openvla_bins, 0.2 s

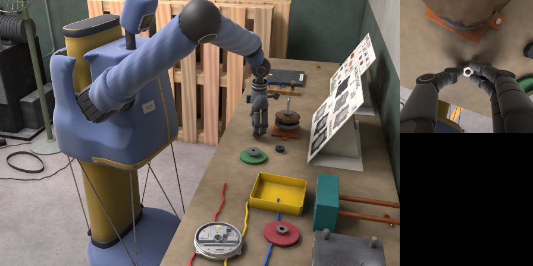R 232 -14 1714, 1 89 46, 14 46 -88, 11, tips 0 -17 176, 15 15 177, -15 18 178. Base. Camera 820, -1 -88 -47

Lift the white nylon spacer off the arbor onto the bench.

128 132 131 128 128 128 0 128 125 129 128 130 129 128 130 128 128 128 128
